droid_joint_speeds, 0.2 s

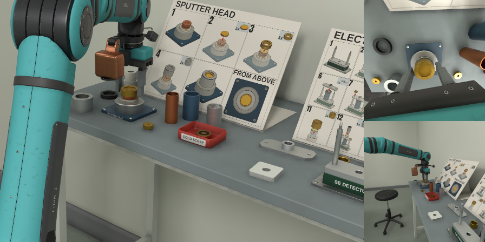R joints -37 19 83 0 77 -164, 694 471 66, 0 0 -100, 35 -94 0, 56. Camera -289 -718 600, 66 66 -37, 72 -69 5

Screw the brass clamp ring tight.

[0.00, 0.00, 0.00, 0.00, 0.00, -0.02, 0.49]
